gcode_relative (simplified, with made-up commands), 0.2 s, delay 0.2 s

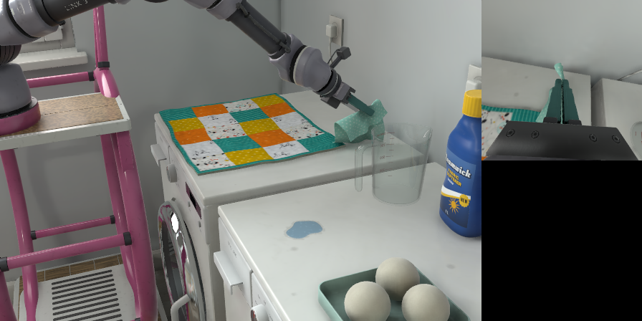R 390 769 951, -9 79 -61, 99 11 0, 2. Camera 1552 68 1442, -87 27 -42, 32 95 -4

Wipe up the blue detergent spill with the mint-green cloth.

G91 G1 X26.6 Y-35.0 Z9.8 A-0.5 B-0.4 C-1.9 S3.7
